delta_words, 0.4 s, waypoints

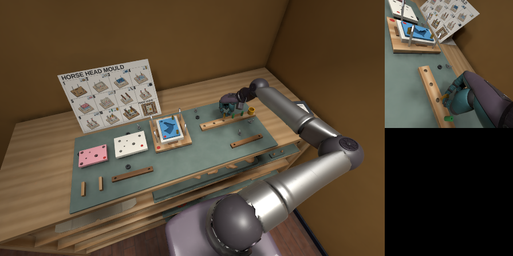R 167 665 623, 0 100 0, -82 0 58, 0, tips 15 35 124, 16 57 126, 7 44 69, -9 40 61, -21 39 55. Base. Camera 752, 0 78 62, 100 0 0

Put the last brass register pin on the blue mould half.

R left 97 up 55 near 11 tipaway 0 close 1t501508498i501491497m500500495r499501498l500501498 B500500500
